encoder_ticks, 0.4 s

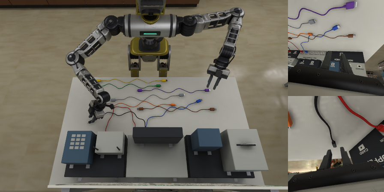R joints 66 50 -81 93 40 -90 106, 525 -358 851, 31 -49 -82, 86 50 2, 28. L joints 89 109 -90 133 87 -53 5, 359 368 978, 56 -20 -80, 35 94 0, 28. Torso joints 394. Base. Camera 861 -16 1864, -44 -2 -90, -2 100 -1
2801,2615,1130,3108,2499,1026,3255,28,3062,3289,1028,3564,3035,1444,2103,28,394,0,0,2048

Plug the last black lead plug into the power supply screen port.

2787,2600,1102,3089,2495,1045,3272,28,3062,3289,1028,3564,3036,1443,2103,28,394,0,0,2048
